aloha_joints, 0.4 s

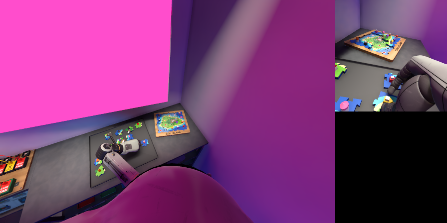R joints -62 10 91 -45 -107 128, 442 314 40, 39 13 -91, 35 -94 2, 10, tips 20 36 148, 21 77 150, 8 52 90, -14 49 80. Torso joints 712. Base. Head 9 50. Camera 107 12 868, 64 10 -76, 15 -99 0
[-1.075, 0.170, 1.591, -0.786, -1.868, 2.229, 0.09, 0.020, 0.036, 0.148, 0.021, 0.077, 0.150, 0.008, 0.052, 0.090, -0.014, 0.049, 0.080, 0.712, 0.000, 0.000, 0.000, 0.150, 0.868]

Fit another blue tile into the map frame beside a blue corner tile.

[-1.074, 0.170, 1.577, -0.781, -1.858, 2.237, 0.02, 0.019, 0.041, 0.148, 0.021, 0.071, 0.150, 0.008, 0.052, 0.090, -0.014, 0.048, 0.079, 0.712, 0.000, 0.000, 0.000, 0.150, 0.868]
